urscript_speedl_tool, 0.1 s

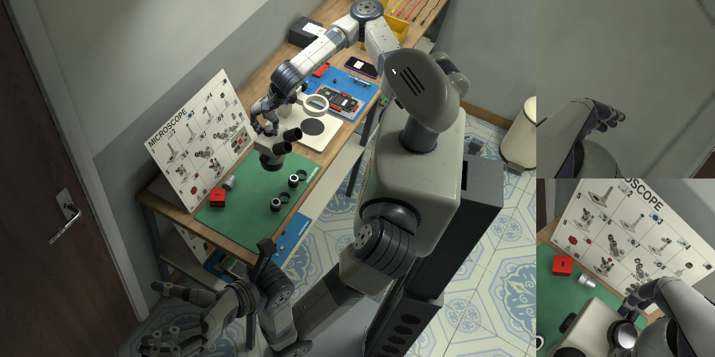R 44 1147 1066, 26 95 -16, -82 30 48, 36, tips 15 24 124, 23 75 125, 7 75 125, -10 42 56, -22 42 51. L -149 761 315, -98 -17 0, -6 35 94, 96, tips 15 12 123, 21 -106 124, 4 -106 125, -13 -107 122, -28 -104 102. Base. Camera 2241, 3 79 61, 100 -4 0

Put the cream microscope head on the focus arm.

speedl(in_tool([-0.234, -0.005, -0.028, 0.00, 0.00, 0.00]), a=5) # right
rq_move(199) # right
set_thumb([0.000, 0.000, 0.000]) # right
set_index([0.000, 0.000, 0.000]) # right
set_middle([0.000, 0.000, 0.000]) # right
set_ring([0.000, 0.000, 0.000]) # right
set_little([0.000, 0.000, 0.000]) # right
speedl(in_tool([0.000, 0.000, 0.000, 0.00, 0.00, 0.00]), a=5) # left
rq_move(0) # left
set_thumb([0.000, 0.000, 0.000]) # left
set_index([0.000, 0.000, 0.000]) # left
set_middle([0.000, 0.000, 0.000]) # left
set_ring([0.000, 0.000, 0.000]) # left
set_little([0.000, 0.000, 0.000]) # left
set_base([0.000, 0.000, 0.00])
